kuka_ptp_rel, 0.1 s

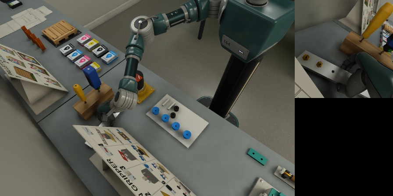R joints 82 20 -100 66 -130 83 -54, 706 -119 18, 20 10 -97, 40 -92 -1, 36, tips 15 21 124, 23 72 125, 6 73 125, -10 40 60, -21 39 54. Torso joints 637. Base. Camera 731 334 765, -28 -50 -82, -83 56 -6

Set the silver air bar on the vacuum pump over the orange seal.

PTP_REL {A1 0.66, A2 0.65, A3 0.19, A4 1.13, A5 0.30, A6 0.68, A7 -0.08}
GRIP(21.4)
